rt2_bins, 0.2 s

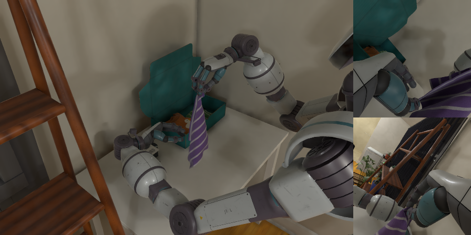R 601 -18 413, 16 47 -87, 27 82 50, 0, tips 22 53 151, 31 70 154, 6 65 152. L 685 15 170, -82 -56 -13, -56 83 0, 26, tips 21 -35 153, 30 -81 154, 6 -82 154. Base. Camera 7 776 999, 55 -60 -58, -74 -67 -1

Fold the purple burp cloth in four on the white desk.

0 128 128 128 128 128 128 255 128 128 128 128 128 128 128 128 128 121 123 127 128 128 128 198 128 128 128 128 128 128 128 128 128 128 128 128
